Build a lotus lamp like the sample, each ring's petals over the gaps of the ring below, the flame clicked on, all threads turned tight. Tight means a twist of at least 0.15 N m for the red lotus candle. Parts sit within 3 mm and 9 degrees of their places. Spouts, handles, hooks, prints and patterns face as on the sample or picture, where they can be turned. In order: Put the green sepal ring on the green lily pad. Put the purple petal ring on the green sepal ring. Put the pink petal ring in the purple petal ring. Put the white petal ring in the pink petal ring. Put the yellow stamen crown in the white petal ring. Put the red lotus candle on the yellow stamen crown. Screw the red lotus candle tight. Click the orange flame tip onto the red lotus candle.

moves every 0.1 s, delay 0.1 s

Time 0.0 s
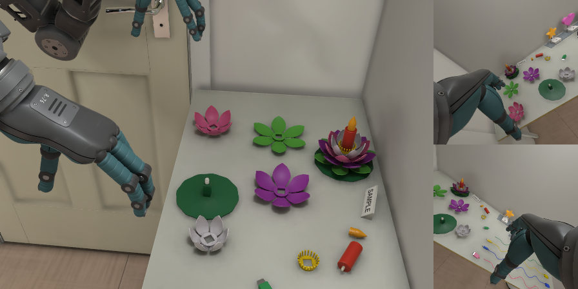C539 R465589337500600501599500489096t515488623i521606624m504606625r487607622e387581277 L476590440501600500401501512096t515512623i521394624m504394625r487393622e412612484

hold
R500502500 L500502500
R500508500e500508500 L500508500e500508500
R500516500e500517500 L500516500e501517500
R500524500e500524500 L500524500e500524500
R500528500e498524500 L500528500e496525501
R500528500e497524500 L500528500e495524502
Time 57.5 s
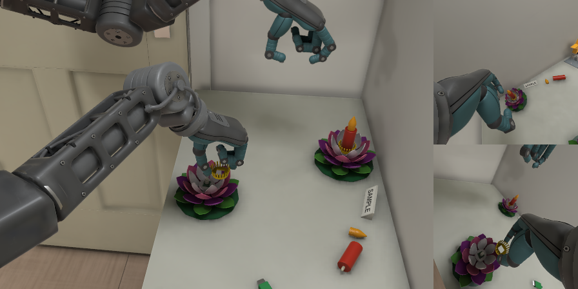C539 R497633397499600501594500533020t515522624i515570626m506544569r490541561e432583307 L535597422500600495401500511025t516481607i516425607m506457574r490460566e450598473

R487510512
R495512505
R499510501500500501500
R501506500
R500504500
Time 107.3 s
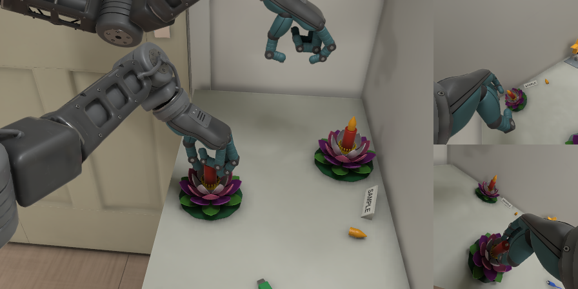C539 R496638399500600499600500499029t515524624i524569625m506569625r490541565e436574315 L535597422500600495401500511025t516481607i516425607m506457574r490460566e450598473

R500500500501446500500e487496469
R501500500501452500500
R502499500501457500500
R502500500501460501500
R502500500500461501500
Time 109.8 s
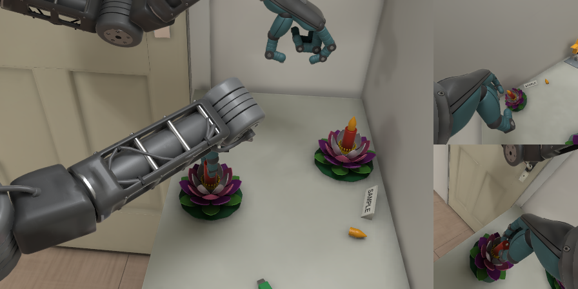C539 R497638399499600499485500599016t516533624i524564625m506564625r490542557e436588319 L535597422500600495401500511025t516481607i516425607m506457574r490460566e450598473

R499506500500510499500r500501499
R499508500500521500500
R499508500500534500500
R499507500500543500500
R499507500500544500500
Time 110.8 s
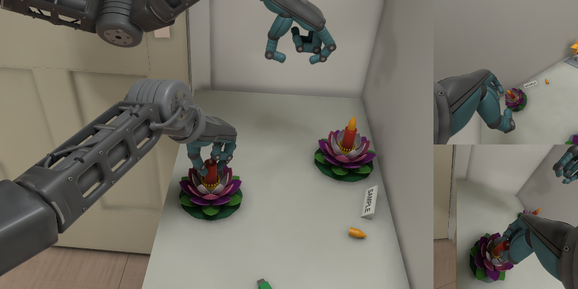C539 R496638399500600500584500555015t514532624i524563625m506563624r490543556e431586306 L536597422500600495401500511025t516481607i516425607m506457574r490460566e450598473

R500507500500553500500
R500507500500558500500e513508535
R500507500499561500500e515508546
R501507500499561500500e514509554
R501507500499561500500e510511557
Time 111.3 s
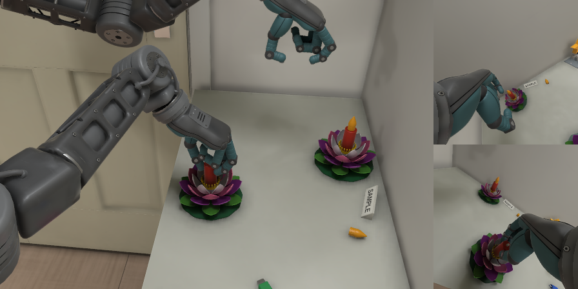C539 R497638400500600501593500463015t513532623i524562625m506563624r490543556e437589324 L536597422500600495401500511025t516481607i516425607m506457574r490460566e450598473

R500507500499560500500t506522492i498492497e508504558
R500507500499560501500e508489558
R500505500499553500500t504514496i499495498m500495498e506480550
R500502500499535500500t500502500i500499500m500499500e503483533
R499500499t500498500i500501500m500501500e502488514
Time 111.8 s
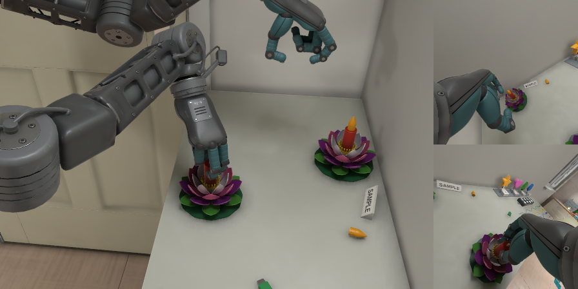C539 R497638400500600500530500404017t513532623i524563625m506564625r490543556e440584348 L536597422500600495401501511025t516481607i516425607m506457574r490460566e450598473

R499500499500496500500t500496500i500503500m500503500e502489495
R500499499500480500500t500496500i500503500e502489480
R500499499500462500500
R500499498500449500500t500498500i500501500r500499502
R500500498500443500500t501498500i500502500m500501500r500499505
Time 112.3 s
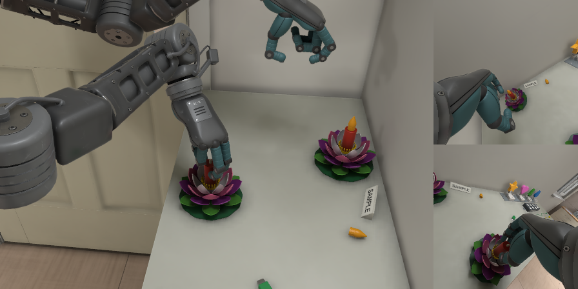C539 R497638399500600500574500432025t513527623i524567625m506567625r490542557e441579336 L535597422500600495401500511025t516481607i516425607m506457574r490460566e450598473

R500500498500442500500t502498501r500499505
R500500500500442500500i500502501r500499506
R500500500500442501500m500501501r500499505e486492452
R500501499501442501500r500499504
R500499499501444501500
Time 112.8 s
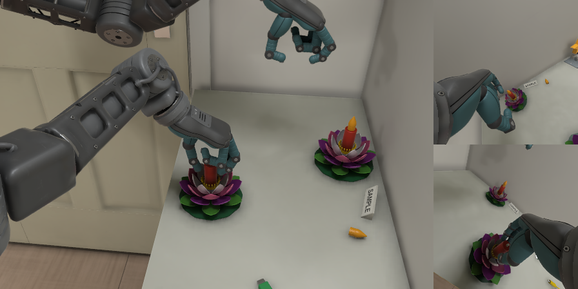C539 R497638399500600499597501526029t514525624i524569626m506569626r490540565e435576312 L535597422500600495401500511025t516481607i516425607m506457574r490460566e450598473

R501499499501451500500e489497476
R502499501501457500500
R502500500501460500500
R501500500501461501500
R501500499501461500500
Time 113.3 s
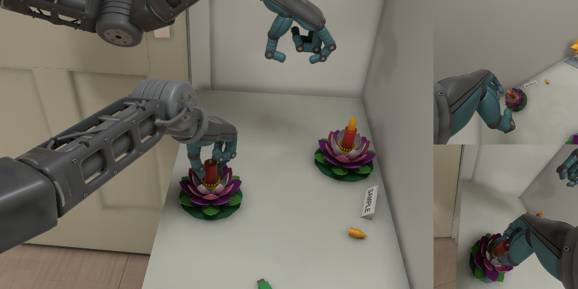C539 R497638399500600500560501580029t514525624i524569626m506569626r490540566e432576306 L535597422500600495401500511025t516481607i516425607m506457574r490460566e450598473

R501500500500464500500t501506500i500494500m500494500
R501501500500471500500
R500500501500480500500t500505500i500493500m500494500
R500500500500490500500t500500499
Rt500508497i499495498m500496498r500500499
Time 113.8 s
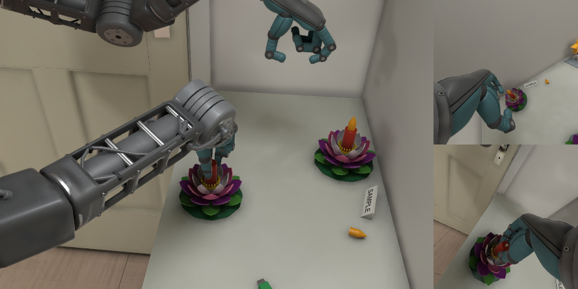C539 R497638399500600500521500598019t515529625i524563626m506563626r490540566e433582310 L536597422500600495401500511025t516481607i516425607m506457574r490460566e450598473

Rt501518494i498492497m500492496r500500497
Rt502525492i498489496m499490495
Rr500500497
Ri498488496m500489495r500500497
hold
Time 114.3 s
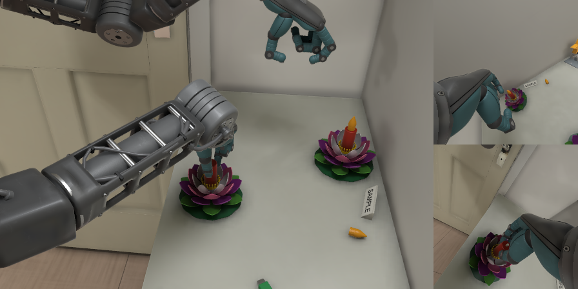C539 R497638399500600500521500598015t515532624i524562625m506562625r490540561e433582310 L535597422500600495401500511025t516481607i516425607m506457574r490460566e450598473

Rr500500497
hold
R501499499r500501497
hold
hold
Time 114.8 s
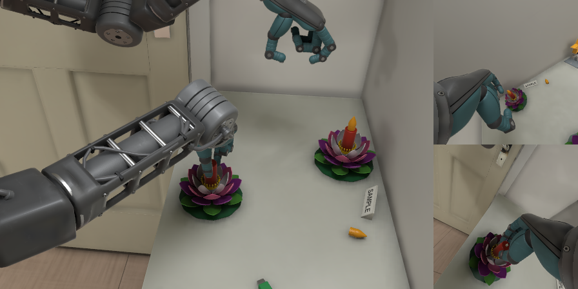C539 R497638399500600500521500598016t515531624i524562625m507562625r490541557e433582310 L535597422500600495401500511025t516481607i516425607m506457574r490460566e450598473

Rr500501499
R500500500t502524491
R500503500500506500500t503525491i497487496m499488495r500501499
R500506500500513500500t503525490i497487495r500501499e498493493
R499506500500524500500
R499506500500532500500
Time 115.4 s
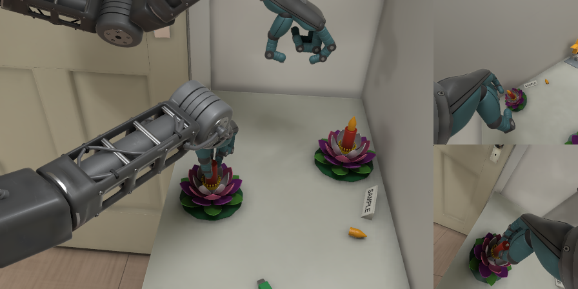C539 R497638399500600500542500591015t515531624i524562625m506562625r490543556e433579308 L535597422500600495401500511025t516481607i516425607m506457574r490460566e450598473

R499506500500537500500e497490492
R499505500500538500500e499494497
R499505500500539500500
R500505500500540500500
R500506500499544500500
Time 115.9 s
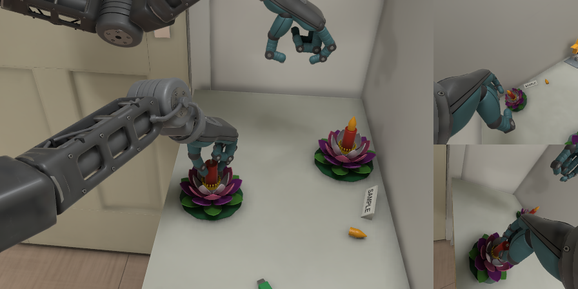C539 R497638399500600500585500552015t515531624i524562625m506561625r490543556e433575307 L535597422500600495401500511025t516481607i516425607m506457574r490460566e450598473

R500506500499550500500e511504525
R500505500500556500500e514505535
R500505500500558500500e514509542
R500505500500559500500e513510548
R500505500499559500500
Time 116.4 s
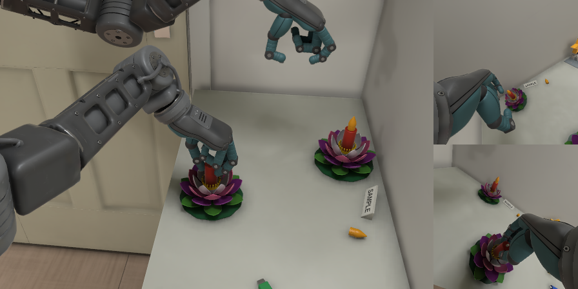C539 R497638399500600501589500455015t514531624i523561625m506561625r490543556e439578323 L535597422500600495401500511025t516481607i516425607m506457574r490460566e450598473

R500505500499552500500
R499505500499541500500
R499505500499525500500
hold
hold
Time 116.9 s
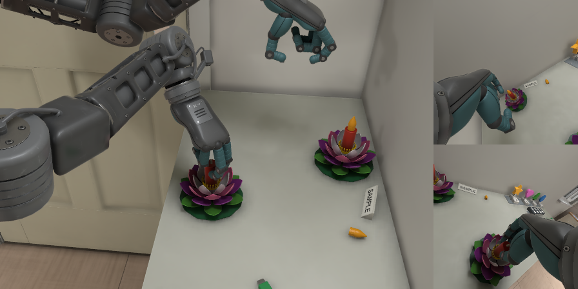C539 R497638399501600500557500418015t512531623i523561625m506562625r490543556e440582339 L536597422500600495401500511025t516481607i516425607m506457574r490460566e450598473

R500505499500519501500t507526491e500503519
R500505500500536501500e499502534
R499505500500539500500e499500536
R499505500500529500500e498499526
R499505499500516500500t509525490i498489496m499487494
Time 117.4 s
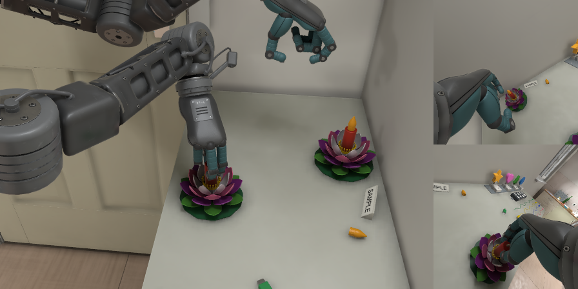C539 R498638399501600500517500401015t512531624i523561625m506562625r490543556e440582351 L536597422500600495401501511025t516481607i516425607m506457574r490460566e450598473

hold
hold
hold
R499505500499501501500
R499504500499504501500
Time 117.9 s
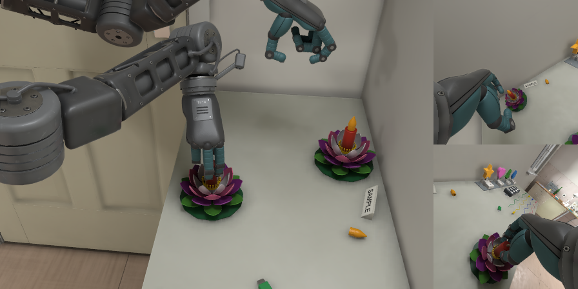C539 R498638399501600500511500401015t512532623i523561625m506562625r490543556e440581353 L536597422500600495401500511025t516481607i516425607m506457574r490460566e450598473

R499504500500511500500t510526490m500488495
R499504499500514500500t507519493i499491497m500490496e499497513
R499504500500500500500t502507498i500497499m500497499e501492500
R499503500500482501500t500499500i500501500m500501500
R499500499500476501500t500497500i499503500m500503500
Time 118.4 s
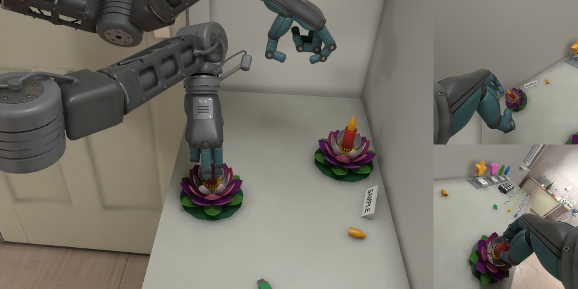C539 R497638399500600500515500401018t513530624i524563625m506563625r490543556e440579353 L536597422500600495401500511025t516481607i516425607m506457574r490460566e450598473

R499498499500480501500t499495500i499505500m500505500
R500497500500489500500t500492500i500510500m500509500r500498504
R500498500t501493500i500507500m500507500r500497506
Rt502496501r500498508
hold
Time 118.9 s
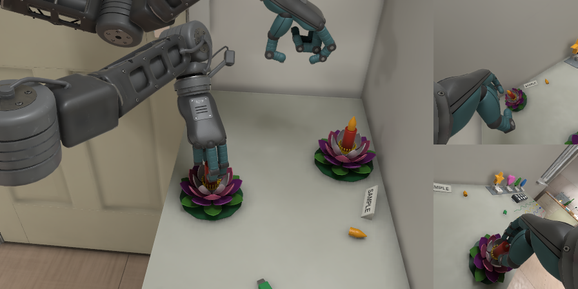C539 R497638399500600500528500404036t514521624i524572625m506572625r490540563e441578348 L535597422500600495401500511025t516481607i516425607m506457574r490460566e450598473

Rr500500504
hold
hold
Rr500500501
R499501500
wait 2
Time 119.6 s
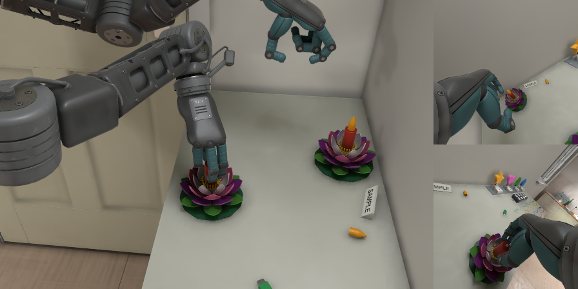C539 R497638399500600500528500404036t514521624i524572625m506573625r490540566e441578348 L535597422500600495401500511025t516481607i516425607m506457574r490460566e450598473

hold
R501500500500477500500t501503499
R501500500500453500500t501511498i500497500m500496499r500500498e501487458
R500500498500440500500t501503499i500500501m500499500r500501500
R499500498500440500500t501510498i500496499m500495499r500500498e494483444
R499500500500440500500t500499501i500499500m500500501r500500501
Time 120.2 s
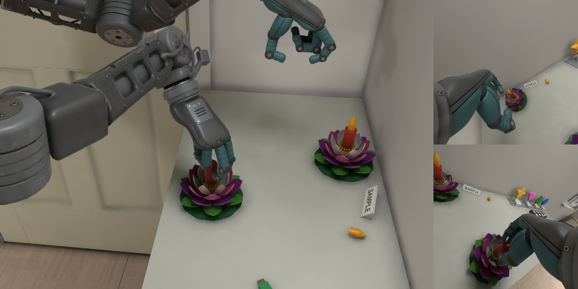C539 R497638399500600500584500446027t516528623i524570625m506570624r490541565e440573330 L535597422500600495401500512025t516481607i516425607m506457574r490460566e450598473

R500499500501440501500t500508499i500495499m500496499r500500499e487489448
R500500499501441501500t501515496i499492499m500493498r500500497
R501499499501443500500t499495501i500501501m500500501r500500501e486494461
R501500500501449500500t499490502e489491474 Le500501500
R501499500501456500500t498488502
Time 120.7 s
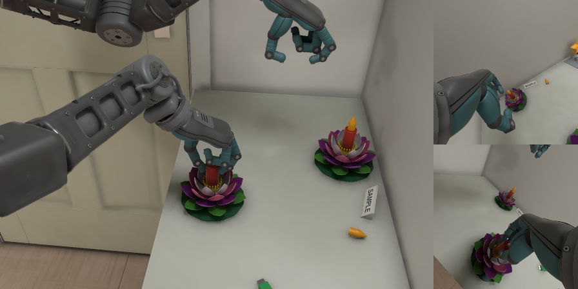C539 R497638399500600499594500533021t516531623i523567625m506568625r490540564e434568309 L535597422500600495401500511025t516481607i516425607m506457574r490460566e450598473

R501499500501461500500t499495501
R501500499500463500500t500499500
R501500500500464500500t500502500
R501500500500464500500
R501500501500463500500e502529508
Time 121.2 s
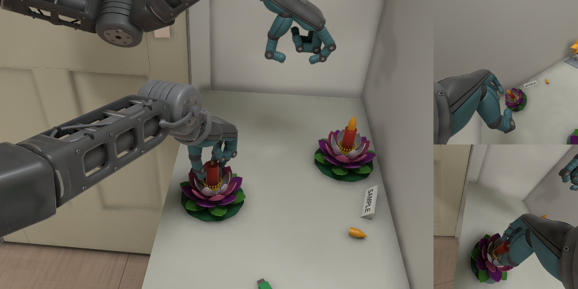C539 R497638399500600500554500584030t515524625i524569626m506569626r490540566e433572307 L535597422500600495401500511025t516481607i516425607m506457574r490460566e450598473

R501500501500459500500e504541518
R500500500500455500500t500504500i500496500m500497500e505545528
R500501499500462500500t500506500i500494500m500494500
R500501500500475500500t500506500i500493500
R501500500500488500500t500501500i500494500m500494500
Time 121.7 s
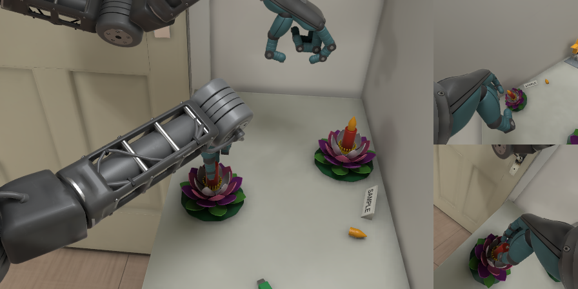C539 R497638399500600500489500599020t515528625i524563626m506564626r490540566e435587318 L535597422500600495401500511025t516481607i516425607m506457574r490460566e450598473

R500500500t500504499i500498499m500498499
Rt501514496i499495498m500495497r500500498
Rt501523492i499492496m500491495r500500497
Rt502524491i498490496m500489495r500500497
Ri498490496m500488495r500500497
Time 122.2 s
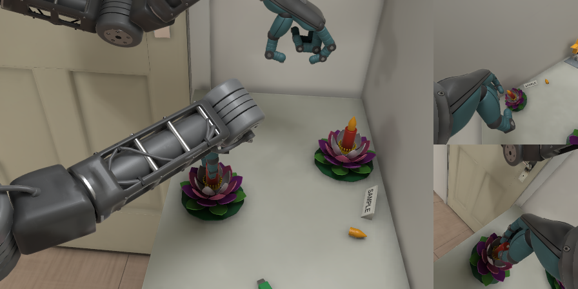C539 R497638399500600500485500599015t516531624i524560625m506563625r490540564e436587319 L535597422500600495401500511025t516481607i516425607m506457574r490460566e450598473

R500501501500502500500t501524491i498489496m499486494r500500497
R500504500500508500500t501525490r500500497
R500506500500516500500t501520493i499491497m499488495r500500497
R500506499499527500500m500489496r500501497
R500506499499535500500t502522492i498491497m500488495r500501497
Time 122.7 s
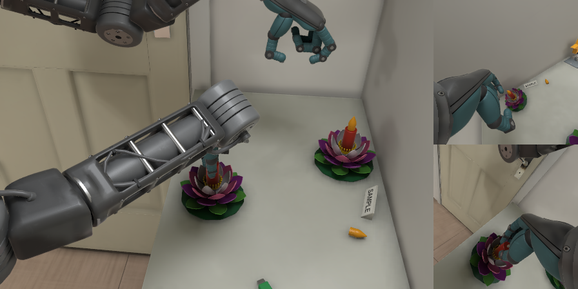C539 R497638399500600500500500600015t514531624i524559624m506563625r490540559e434587314 L535597422500600495401500511025t516481607i516425607m506457574r490460566e450598473

R500506499500536500500t504525491i498490497m500486495
R500505498500530500500m499485494r500501498
R501505498500518500500t507525491i498491497
Ri498492497r500502499
Rt509526490
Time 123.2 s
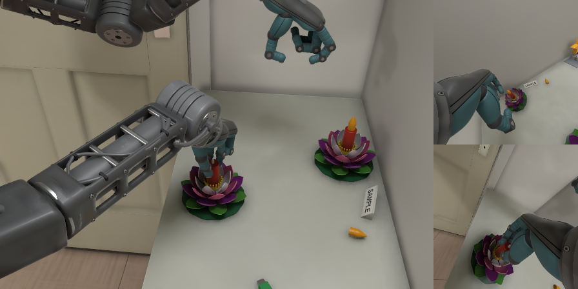C539 R497638400500600501543499590014t511532624i524557624m506564625r490542556e431585307 L535597422500600495401500511025t516481607i516425607m506457574r490460566e450598473

hold
hold
R501506497499512500500t510526490
R500506497499528501500e495512496
R500506497499540501500e494519498
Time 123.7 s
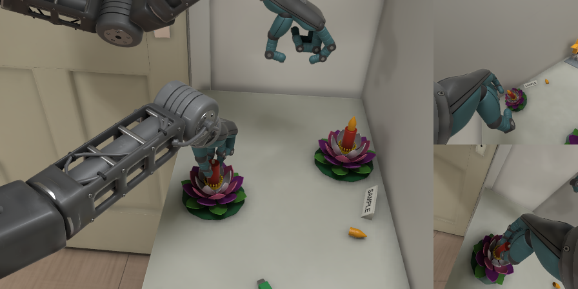C539 R497638400500600500552499586014t512532624i524558624m506564625r490544555e431586306 L536597422500600495401500511025t516481607i516425607m506457574r490460566e450598473

R500506497499546501500e497519504
R500505496499544500500
R499505496499536500500t509525491m499484493
R499505496499520500500t506515495i499494498m500490496
R499505498499496500500t501503500i500499500m500498500
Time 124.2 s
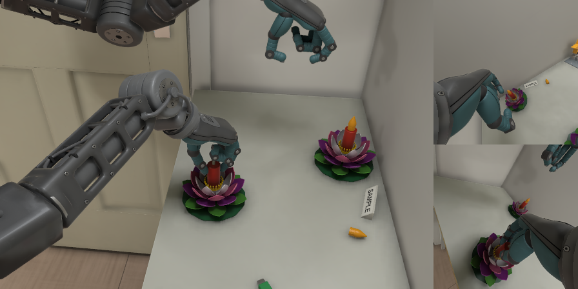C539 R497638399500600500593500537014t513532624i523557624m505564625r490544555e431591309 L536597422500600495401500511025t516481607i516425607m506457574r490460566e450598473

R498503498500480501500t500498500i500503500m500501500
R498500498500477501500t500496500i500505500m500504500
R499497498500484501500t500492500i500510501m500507500r500499502
R500497500500492500500t501491500i500513501m500509500r500499505
Ri500510501m500505500r500499505
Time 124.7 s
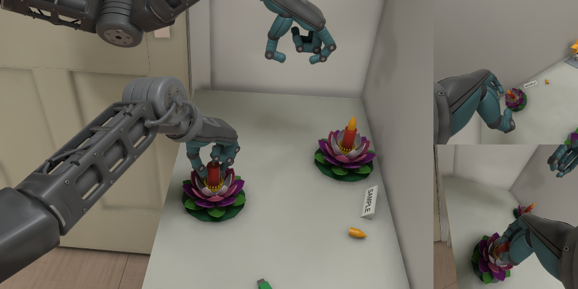C539 R497638399500600500580500559031t514524624i524568625m506572626r490543558e430590306 L535597422500600495401500511025t516481607i516425607m506457574r490460566e450598473

Ri500504500m500501500r500499505
Rm500498500r500499505
Rr500499504
R500495500r500499503
R500488500
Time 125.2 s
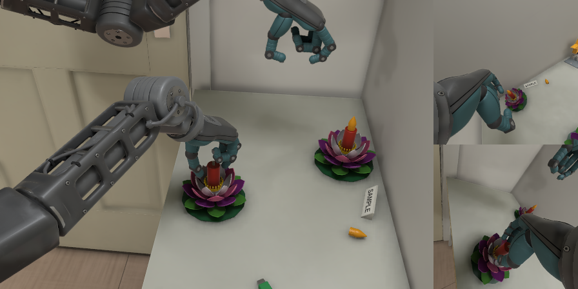C539 R497638399500600500580500559036t514521624i524572625m506573626r490541565e430590306 L535597422500600495401500511025t516481607i516425607m506457574r490460566e450598473

R500479500e503487499
R500475500500499500500t501496501i500504500m501504500
R500473500500493500500t501488501i500512500m501512500
R500476500500485500500m500511500
R500482500500481500500
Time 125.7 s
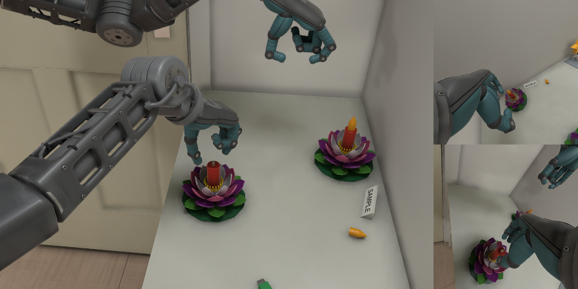C539 R497627399500600500577500564051t515514625i524580625m507580626r490541566e431584306 L535597422500600495401500511025t516481607i516425607m506457574r490460566e450598473

R500491500500483500500
R500497500500489500500
hold
hold
hold
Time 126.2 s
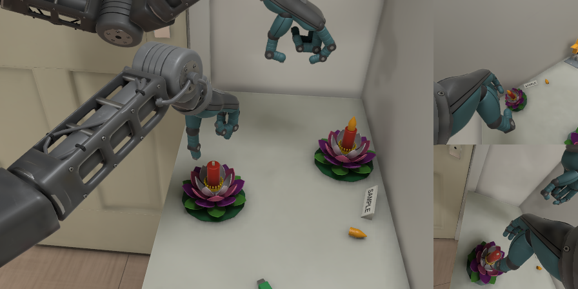C539 R497623399500600500562500578060t515509625i524584625m506584626r490541566e431584306 L535597422500600495401500511025t516481607i516425607m506457574r490460566e450598473

Rt500499500i499503501m500497499
Rt500493500i497509501m499483492
Rt500485500i494516500m499467475
Rt500482499i494517498m500466459
Rt500486497i495511497m501479460
Rt500493498m501493476
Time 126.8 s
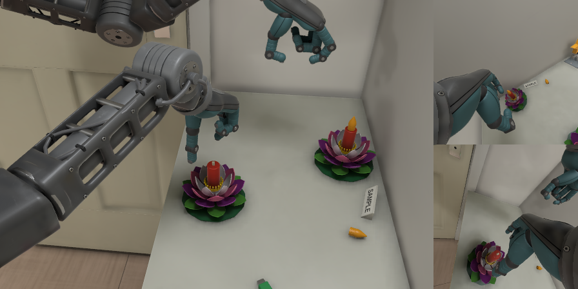C539 R497623399500600500562500578067t515493624i518603625m505547591r490541566e431584306 L535597422500600495401500511025t516481607i516425607m506457574r490460566e450598473

hold
Ri499503499m500499497
hold
Rm500500499
B507500500
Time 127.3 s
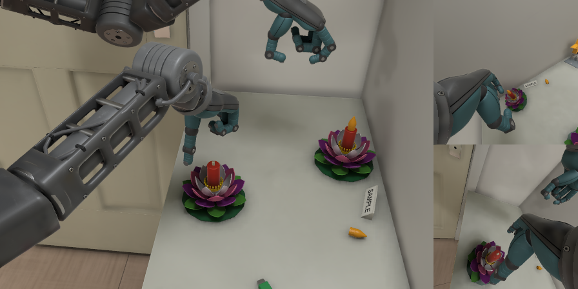C539 R497623399500600500562500578071t515488623i515605624m506543575r490541566e431584306 L535597422500600495401500511025t516481607i516425607m506457574r490460566e450598473

B521500500
B538500500
B549500500
B552500500
B544500500
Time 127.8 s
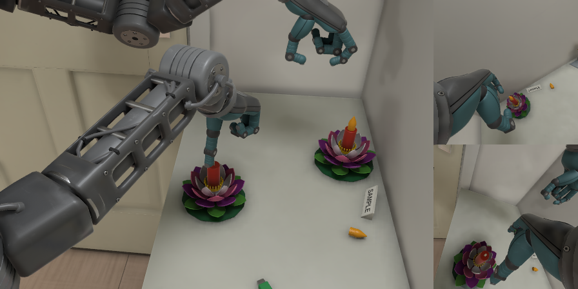C539 R512623397500600500562500578072t515488623i515605624m506544574r490541566e448584304 L551597420500600495401501511025t516481607i516425607m506457574r490460566e467598471

B529500500
hold
hold
hold
hold
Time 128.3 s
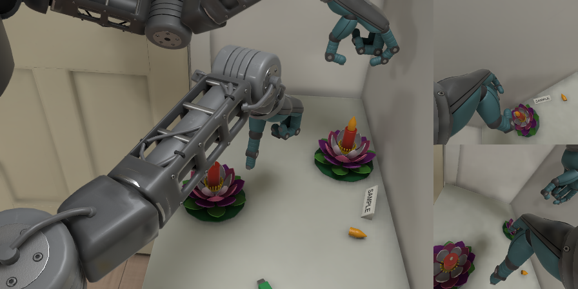C539 R521624396500600500562500578072t515488623i515605624m506544574r490541566e456584303 L560597419500600495401500511025t516481607i516425607m506457574r490460566e475598470

hold
hold
hold
hold
hold
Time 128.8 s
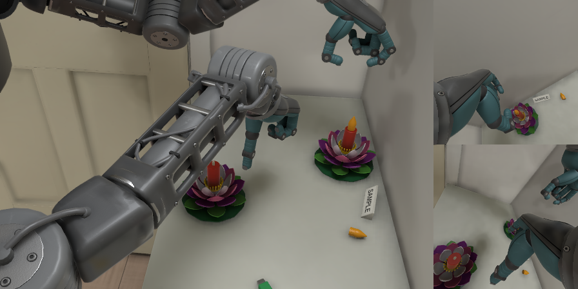C539 R522623396500600500562500578072t515488623i515605624m506544574r490541566e456584303 L560597419500600495401500511025t516481607i516425607m506457574r490460566e474598470

hold
hold
hold
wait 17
R505502498499499499500t500504501i500498501
R511505494498498498500t500517502i500489502
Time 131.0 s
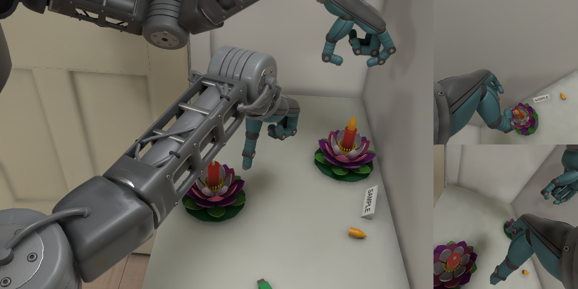C539 R522623396500600500562500578071t515488623i515605624m506544574r490541566e456584303 L560597419500600495401500511025t516481607i516425607m506457574r490460566e475598470

R522511489497497496500i500489501
R531516484496495495500t500513500i500487500
R538520480495494493500t500509500i500489500
R542520479495493492500t500511500i500488500
R543521478495494491500t500513500i500488500
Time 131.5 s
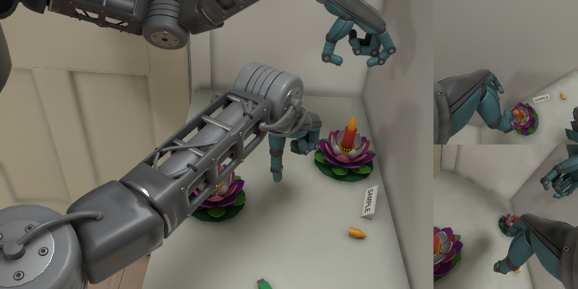C539 R538631388510599493555500583039t515510625i515584626m506544574r490541566e457586307 L560597419500600495401500511025t516481607i516425607m506457574r490460566e475598470

R543521478495494491500t500510500i500489500
R542521478495494492500t500508500i500488500
R539520479495493492500t500507500i500495500e507503521
R532518483496494493500t500502500i500495500
R524516487497496494500t500501500i500499500
